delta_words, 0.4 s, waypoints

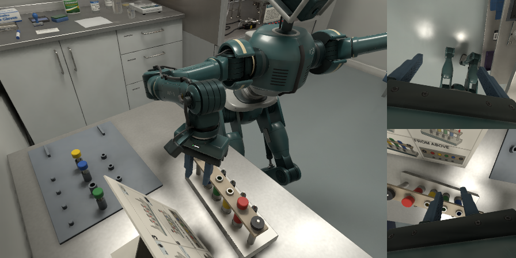R 21 443 368, -4 100 -7, -88 0 47, 35. L 642 316 662, 0 100 0, -94 0 -35, 110. Base. Camera 606, 2 63 77, 100 -3 0

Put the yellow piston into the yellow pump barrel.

R left 137 down 12 away 58 cw 6 L right 0 B500500500
